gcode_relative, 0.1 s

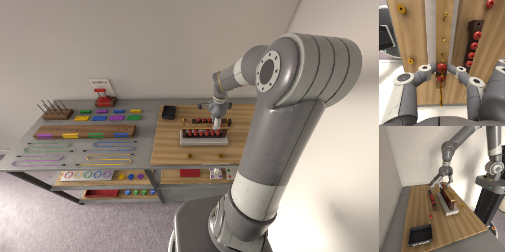R 539 -78 160, 6 -1 -100, 99 -14 6, 24, tips 0 -25 176, 30 124 158, 0 23 178, -30 124 158. Base. Camera 17 145 774, 65 -10 -76, -15 -99 0

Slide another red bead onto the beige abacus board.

G91 G1 X0.0 Y0.0 Z0.0 A0.0 B0.0 C0.0 S8.8
M100 (thumb) 0.0 2.4 -0.8
M100 (index) 0.0 -3.2 1.5
M100 (middle) 0.0 -4.7 -2.6
M100 (ring) 0.0 -2.2 1.5
